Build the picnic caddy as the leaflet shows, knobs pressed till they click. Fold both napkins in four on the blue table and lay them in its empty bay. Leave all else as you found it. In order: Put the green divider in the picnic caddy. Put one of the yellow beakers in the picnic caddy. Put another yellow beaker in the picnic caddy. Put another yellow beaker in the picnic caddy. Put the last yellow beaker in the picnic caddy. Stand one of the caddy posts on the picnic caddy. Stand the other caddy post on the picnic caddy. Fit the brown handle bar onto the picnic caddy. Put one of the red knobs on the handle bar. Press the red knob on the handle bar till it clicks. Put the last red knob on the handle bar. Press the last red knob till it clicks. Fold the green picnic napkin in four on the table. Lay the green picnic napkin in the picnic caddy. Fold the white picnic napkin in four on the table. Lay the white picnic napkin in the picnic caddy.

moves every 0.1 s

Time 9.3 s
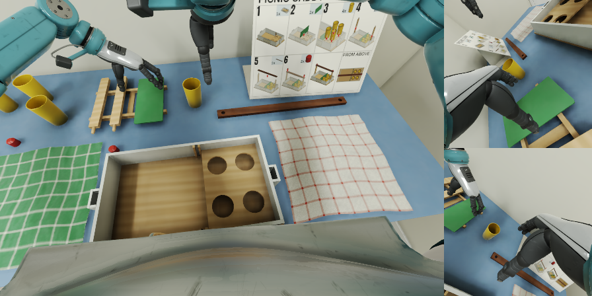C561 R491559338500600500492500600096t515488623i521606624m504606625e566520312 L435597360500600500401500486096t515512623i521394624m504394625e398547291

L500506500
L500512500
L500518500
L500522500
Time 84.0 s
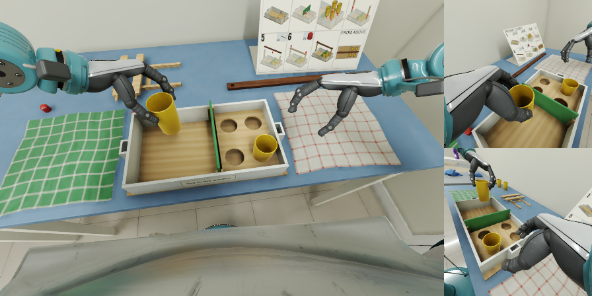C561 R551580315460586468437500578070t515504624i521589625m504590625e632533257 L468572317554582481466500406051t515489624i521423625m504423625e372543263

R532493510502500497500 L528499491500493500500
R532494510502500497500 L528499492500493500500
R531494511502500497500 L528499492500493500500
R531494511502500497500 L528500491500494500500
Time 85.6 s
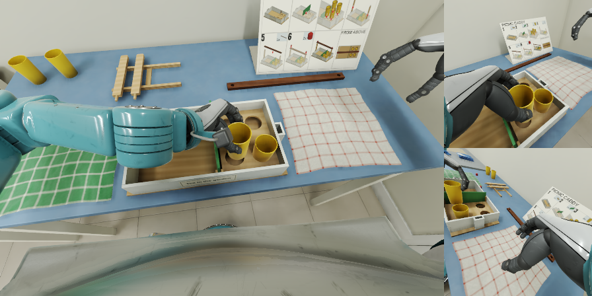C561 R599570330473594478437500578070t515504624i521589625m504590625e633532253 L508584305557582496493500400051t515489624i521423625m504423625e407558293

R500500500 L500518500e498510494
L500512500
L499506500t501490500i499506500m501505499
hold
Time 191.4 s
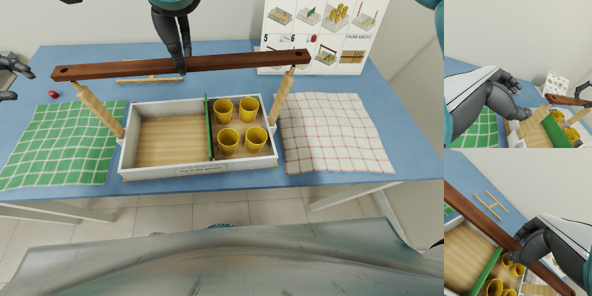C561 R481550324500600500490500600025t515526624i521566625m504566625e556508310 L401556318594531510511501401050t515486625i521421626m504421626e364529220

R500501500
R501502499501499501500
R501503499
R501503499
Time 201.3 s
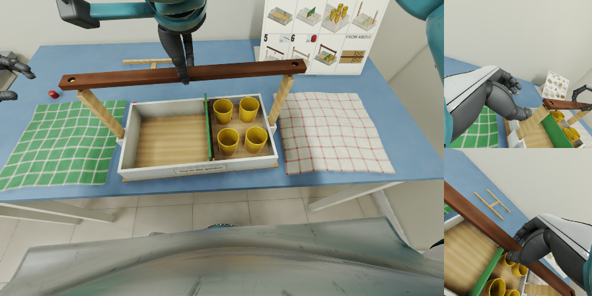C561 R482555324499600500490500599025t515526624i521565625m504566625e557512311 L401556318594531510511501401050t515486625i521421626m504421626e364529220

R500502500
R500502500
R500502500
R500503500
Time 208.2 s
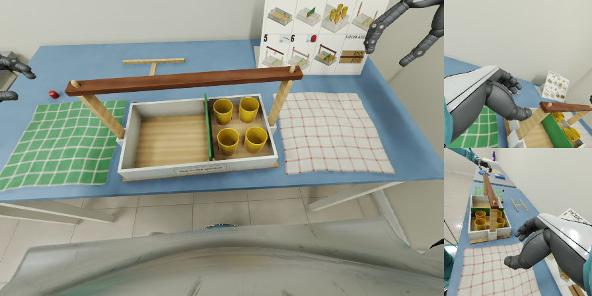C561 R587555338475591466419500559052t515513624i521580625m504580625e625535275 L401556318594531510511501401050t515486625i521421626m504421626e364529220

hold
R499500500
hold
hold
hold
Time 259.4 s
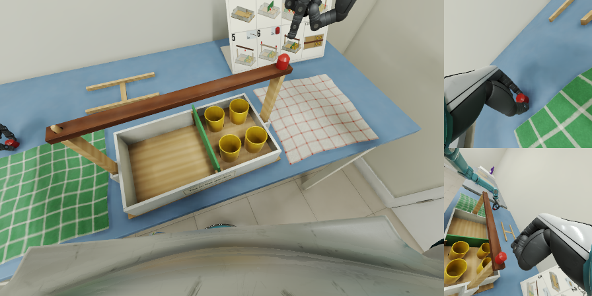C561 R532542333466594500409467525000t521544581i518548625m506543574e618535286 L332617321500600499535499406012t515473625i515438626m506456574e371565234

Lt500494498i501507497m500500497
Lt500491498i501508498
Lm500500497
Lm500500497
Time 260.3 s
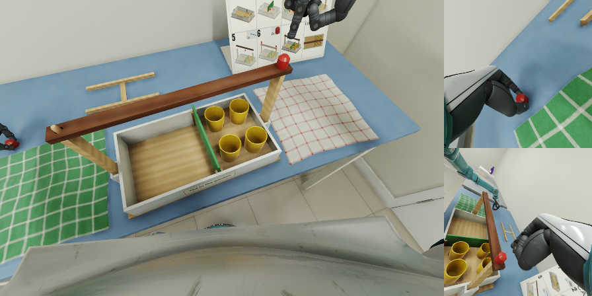C561 R531542333466594499409467525000t521544581i518548625m506543574e618535286 L332617321500600499535499406010t515472624i515438626m507456567e370565234

R485500494500498500500 L500488500m500500497
R477500491500497500500 L500481500
R471500489500497500500e491497511 L502477500
R469500487500497501500 L505477501500503500500
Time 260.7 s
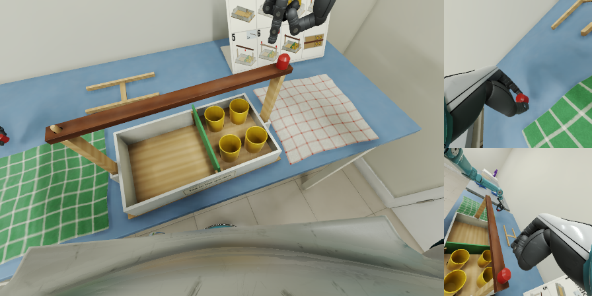C561 R521542329466594498408467522000t521544581i518548625m506543574e614535290 L333608321500600499534499406010t515472624i515438626m507456564e369561232

R469500487500497501500 L509480503500506500500
R468500488500497500500 L513483505500508500500
R468501488500497500500 L516486505500509500500
R469501487500497500500 L517487506500510500500
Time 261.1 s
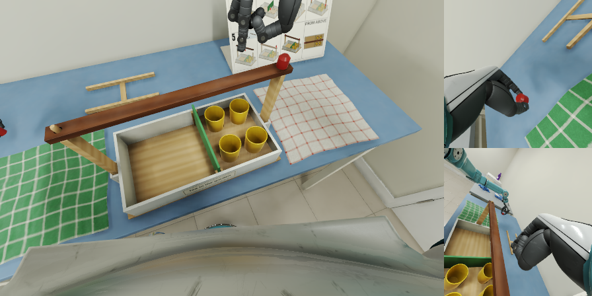C561 R507542323466594496407467517000t521544581i518548625m506543574e607534297 L339601323500600499523499403010t515472624i515438626m507456564e368558232

R469500487500497500500 L517488506500510500500
R469500487500497501500e481494513 L518488506500510500500
R469500487500497501500 L518488505500510500500
R469500487500497500500 L518487505501510500500
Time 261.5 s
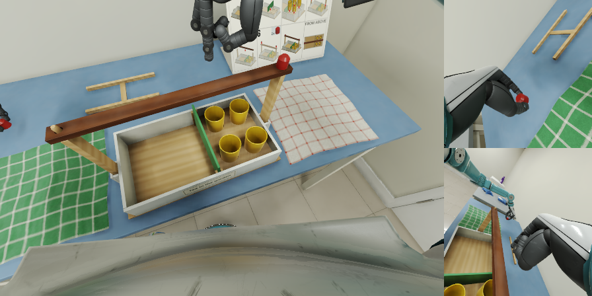C561 R493543318466594495406467513000t521544581i518548625m506543574e599532303 L347596325499600500508500400010t515472624i515438626m507456564e367557233

R469500488500497500500 L518488506500510499500
R469500488500497501500 L517488506500510499500
R469500488500497501500 L517488506500510500500
R471500488501497500500 L516489505500509500500
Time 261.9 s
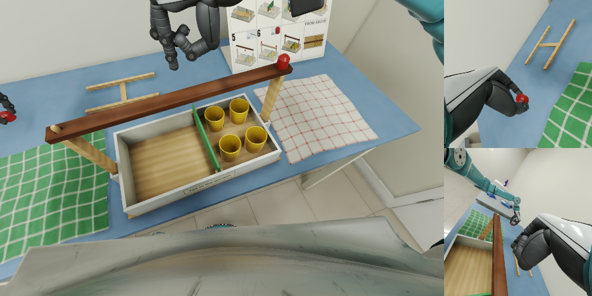C561 R480543312466594493406467508000t521544581i518548625m506543574e587530309 L354591328499600500493500400010t515472624i515438626m507456564e367556236

R474500489501497500500 L515489505500508499500
R480500492e483494505 L512492504500507499500
R486500494500499501500e488495503 L508494503501505500500
R493500497500499500500 L504497501
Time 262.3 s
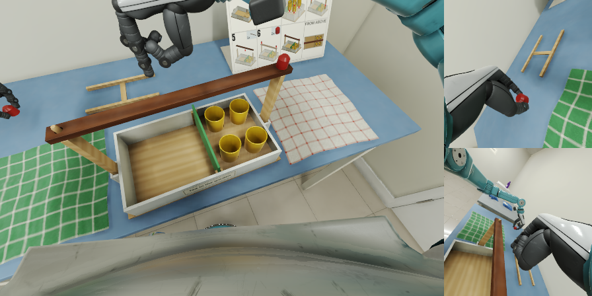C561 R472543309466594493406467506000t521544581i518548625m506543574e580528311 L359588329499600501484501401010t515472624i515438626m507456564e367555238

hold
R500500500 L500500500
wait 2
L503499501500501500500
L509495502500503500500
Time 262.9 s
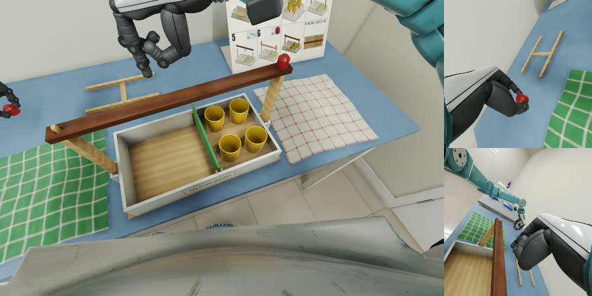C561 R472543309467594493406467505000t521544581i518548625m506543574e579528311 L360587330499600501483500402010t515472624i515438626m507456564e367555238

L517490504500506500500e499496505
L526485506500510500500e499494508
L534480505500513500500e500494511
L542475503500516500500e501494513
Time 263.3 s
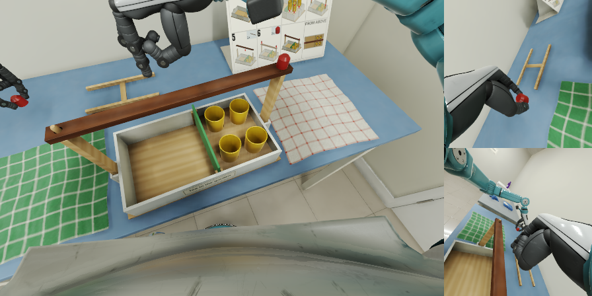C561 R472543309467594493406467505000t521544581i518548625m506543574e579528311 L372580332499600501467500406010t515472624i515438626m507456564e367553241

L550471500500519499500e501493516
L556468496500523499500e501491518
L560465489500527499500e502490518
L564462480500530499500e502488517
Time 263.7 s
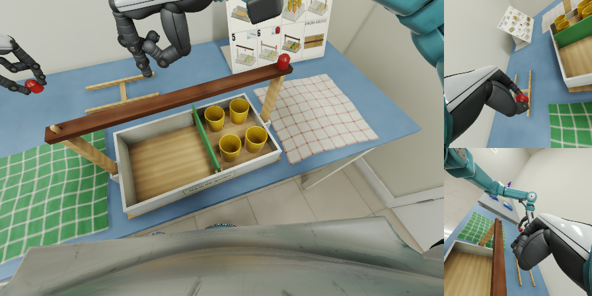C561 R472543309467594493406467505000t521544581i518548625m506543574e579528311 L397565328500600501436501423010t515472624i515438626m507456564e368550248

L566462469499533500500e502485517
L564465458499536500500e501485513
L557470450499537499500e500483508
L545476447499534499500e498483502
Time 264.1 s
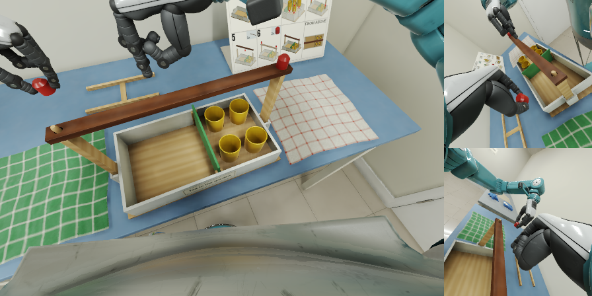C561 R472543309467594492406467505000t521544581i518548625m506543574e579528311 L422551310499600501406499466010t515472624i515438626m507456564e368543254

L533483450499530499500e497484497
L523489458499524499500e497487495
L514493469499517498500e498492495
L507497481499511499500e499495497
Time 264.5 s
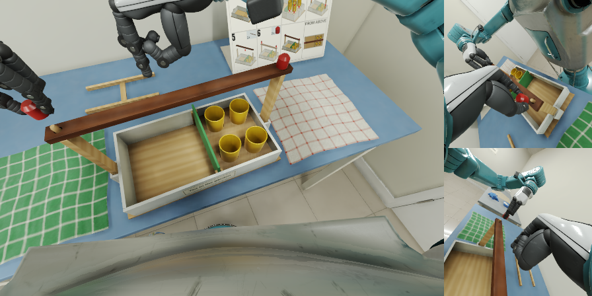C561 R472542309467594493406467505000t521544581i518548625m506543574e579528311 L431547293500600501400500497010t515472624i515438626m507456564e367537252

L503499492499505499500
hold
hold
hold
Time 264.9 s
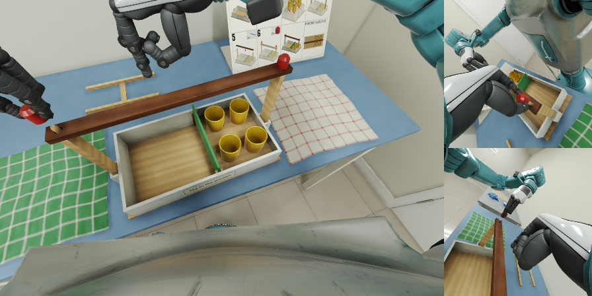C561 R472543309467594493406467505000t521544581i518548625m506543574e579528311 L432547292500600500400500499010t515472624i515438626m507456564e367536252

L500502500
L500504499
L500505499
L500505499
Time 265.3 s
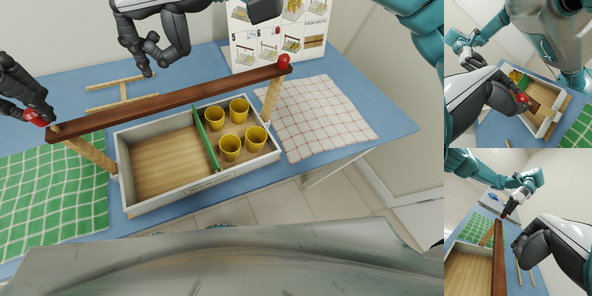C561 R472543309467594493406467505000t521544581i518548625m506543574e579528311 L432549292500600500400500499010t515472624i515438626m507456564e367537251

L501506499
L501506499
L500504500
L500503500
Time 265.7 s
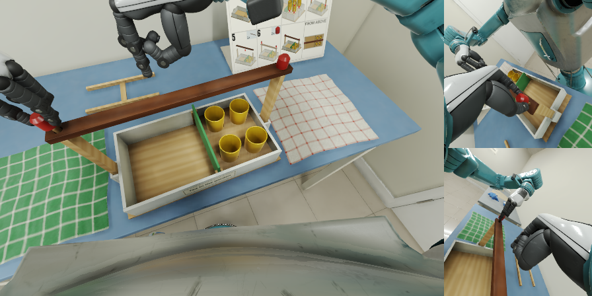C561 R472543309467594493406467505000t521544581i518548625m506543574e579528311 L432551292500600500400500499010t515472624i515438626m507456564e366537249

L500502500
L500502500
L500502500
L500503500
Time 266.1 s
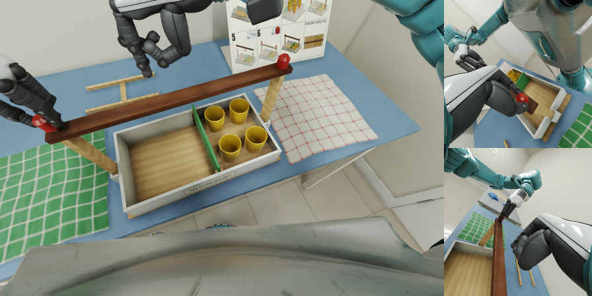C561 R472543309467594493406467505000t521544581i518548625m506543574e579528311 L432552292500600500400500499010t515472624i515438626m507456564e366537249

hold
L500502500
L500502500
L500503500
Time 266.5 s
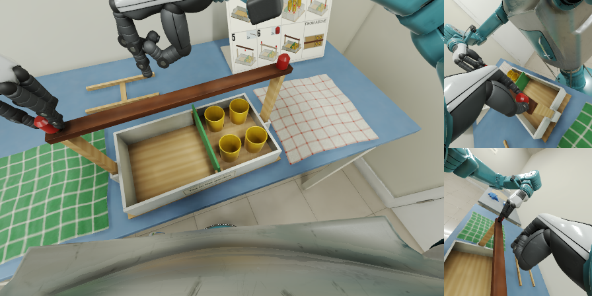C561 R472543309467594493406467505000t521544581i518548625m506543574e579528311 L432552292500600500400500499010t515472624i515438626m507456564e366537249

L500503500
L500503500
L500503500t501494499i501506498
L500500500t501493499i501507498m500500501
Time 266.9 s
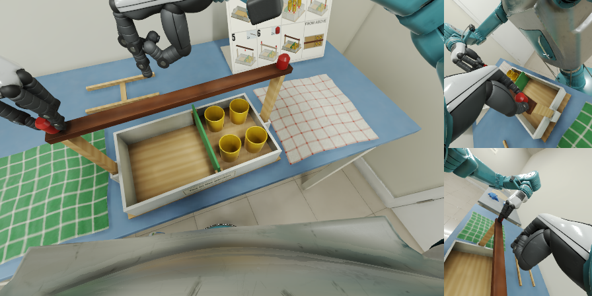C561 R472543309467594493406467505000t521544581i518548625m506543574e579528311 L432553292500600500400500499010t515472624i515439626m507456564e366537248

hold
Lt501492498
Lt501493498
hold
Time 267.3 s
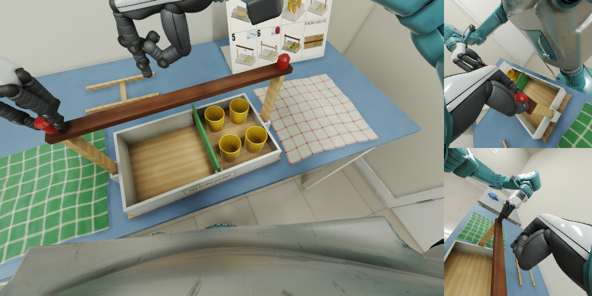C561 R472543309467594493406467505000t521544581i518548625m506543574e579528311 L432553292500600500400500499010t516472624i515439626m507456565e366537248

hold
Lt501495499i501505499
L500500501t500496499i500504499
Lt500495499m500500502
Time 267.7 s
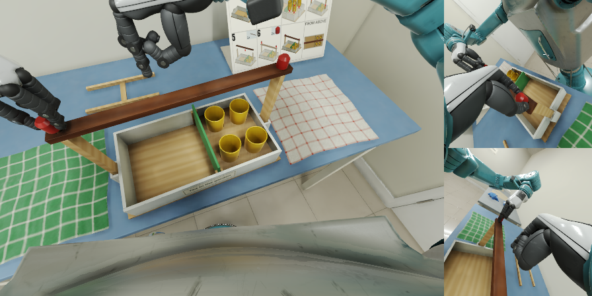C561 R472543309467594493406467505000t521544581i518548625m506543574e579528311 L432553292500600500400500499010t516472624i515439626m507456565e366537248

L499500501
Li501505499
hold
L500501500
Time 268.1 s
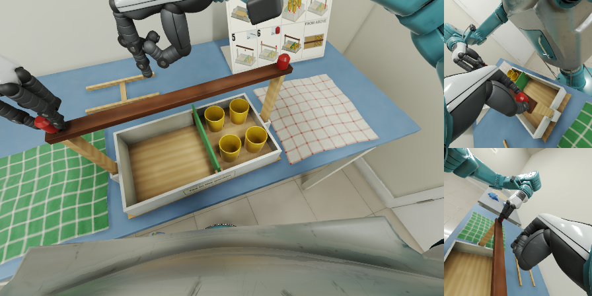C561 R472543309467594493406467505000t521544581i518548625m506543574e579528311 L432553292500600500400500499010t516472624i516438626m507456567e366538248

hold
L500501500
L500501500
L500502500
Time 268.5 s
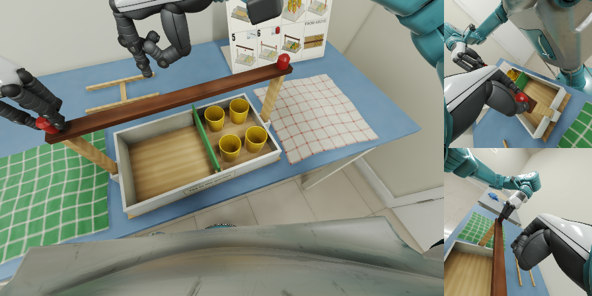C561 R472543309467594493406467505000t521544581i518548625m506543574e579528311 L432554292500600500400500499010t516472624i516439626m507456567e366538248

hold
L500501500
L500501500
hold
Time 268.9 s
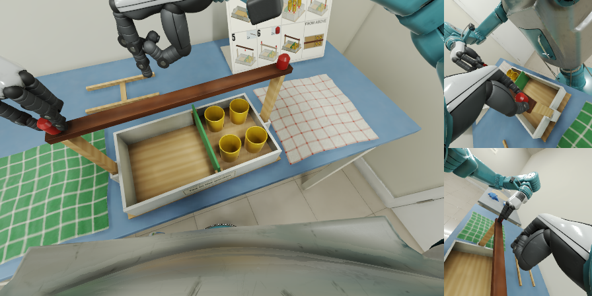C561 R472543309467594493406467505000t521544581i518548625m506543574e579528311 L432554292500600500400500499010t516472624i516439626m507456567e366538248

L500501500
hold
L500501500
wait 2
Lt499496499i500504499m500500501
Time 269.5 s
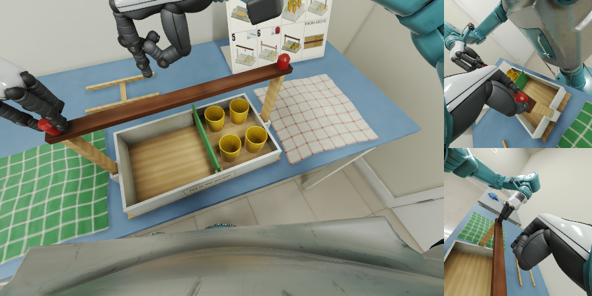C561 R472543309467594493406467505000t521544581i518548625m506543574e579528311 L432555292500600500400500499010t516472624i516439626m507456567e366538248

Lt500498500i500502500
Lt500501500i500499500m500500499
Lm500500499
Lt500502500i500498500
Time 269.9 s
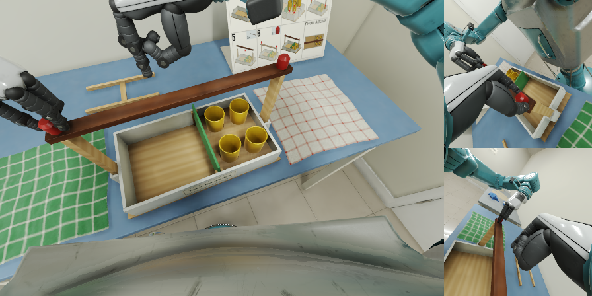C561 R472543309467594493406467505000t521544581i518548625m506543574e579528311 L432555292500600500400500499012t515474624i516437626m507456567e366538248

Lt500502500i500498500
Lt501504500i500496500
Lt500509500i500489499m500501503
Lt500510500i500487499m500502504
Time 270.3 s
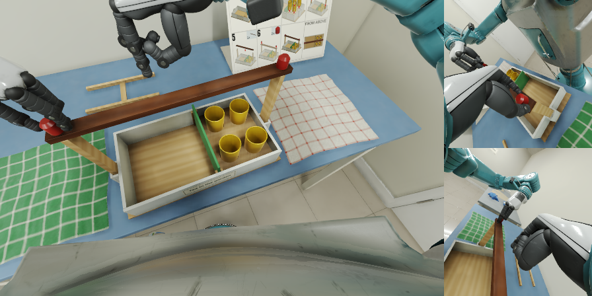C561 R472543309467594493406467505000t521544581i518548625m506543574e579528311 L432555292500600500400500499021t516479625i516431626m507457568e366538248

Lt499506500
Lt500502500i500496500m499499505
Lm499499504
Lt500499500
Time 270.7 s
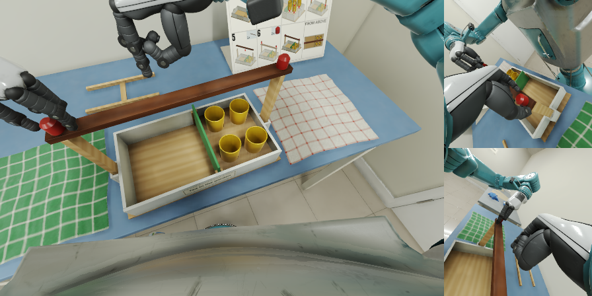C561 R472543309467594493406467505000t521544581i518548625m506543574e579528311 L432555292500600500400500499028t515483625i516424625m506457574e366538248

hold
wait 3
L500494500
L500484500
L497478504500498500500
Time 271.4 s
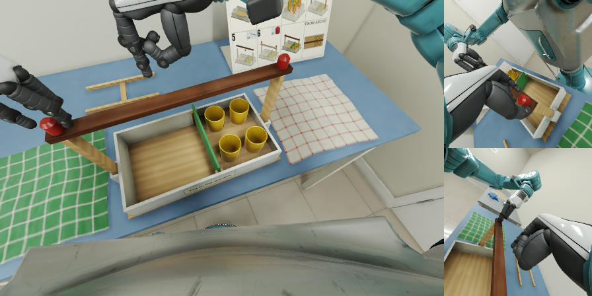C561 R472543309467594493406467505000t521544581i518548625m506543574e579528311 L432551292500600500400500499028t515483625i516424625m506457574e366537249

L492477510500495500500
R494500497 L485485518500490500500
R485500494 L479496525500486500500
R474500490 L475502528500484501500
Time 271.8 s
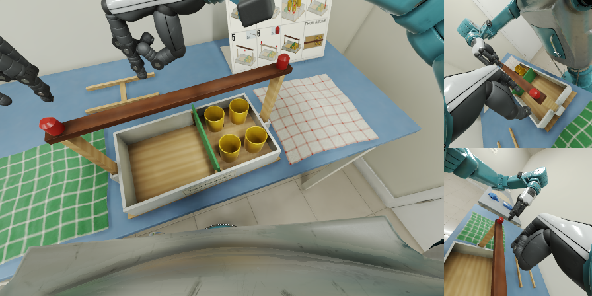C561 R469543308467594493406467505000t521544581i518548625m506543574e576527312 L426545299500600500401500486028t515483625i516424625m506457574e367536252

R466501487 L474504529500484501500
R462501485 L475504529500484500500
R462501484 L475504528501484500500
R462500484e463489499 L475504528501484501500
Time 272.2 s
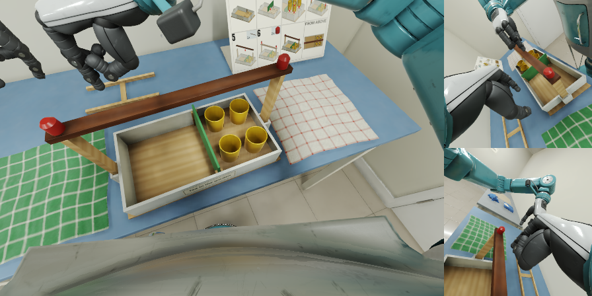C561 R453543301467594492406467505000t521544581i518548625m506543574e561525313 L415547312500600500407500462028t515483625i516424625m506457574e367537252

R462500484 L475504529500484501500
R464500485 L476504528500484500500
R466501487e467490494 L478504526501485500500
R472500489e477484493 L483502521501488501500
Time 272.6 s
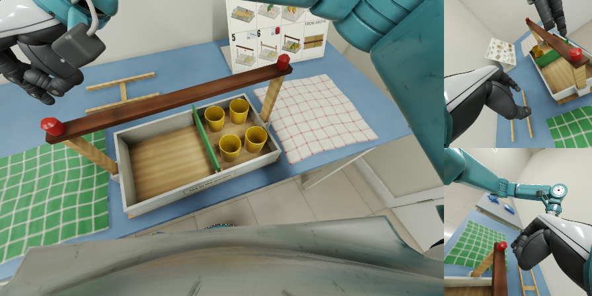C561 R437543295467594492406467505000t521544581i518548625m506543574e546520312 L404549324500600499419500442028t515483625i516424625m506457574e368537254

R481500492e485482493 L487501514501492501500
R490500496e491487495 L493501508500495500500
Re496495498 L498501503500498500500
R499500500 L500500501
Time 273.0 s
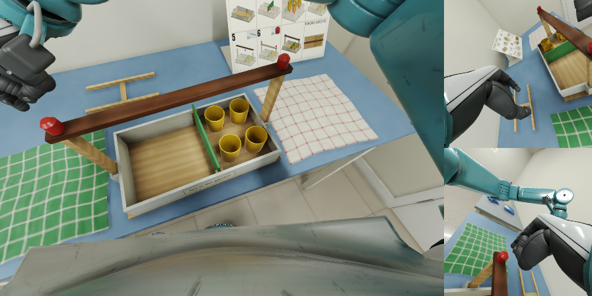C561 R432543293467594493406467505000t521544581i518548625m506543574e541515310 L401549328500600499424500435028t515483625i516424625m506457574e369537256

hold
hold
R500502500
R500504501
